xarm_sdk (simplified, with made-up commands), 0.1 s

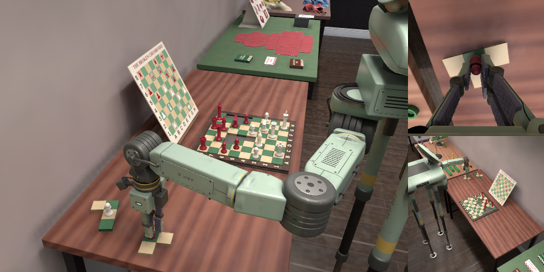R 705 257 42, 0 0 -100, -18 -98 0, 15. Base. Camera 432 868 731, 18 -83 -53, -98 -22 1
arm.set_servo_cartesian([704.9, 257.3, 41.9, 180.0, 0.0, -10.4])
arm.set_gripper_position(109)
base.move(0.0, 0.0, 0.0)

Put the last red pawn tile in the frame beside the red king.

arm.set_servo_cartesian([705.0, 257.3, 45.9, 180.0, -0.1, -10.4])
arm.set_gripper_position(0)
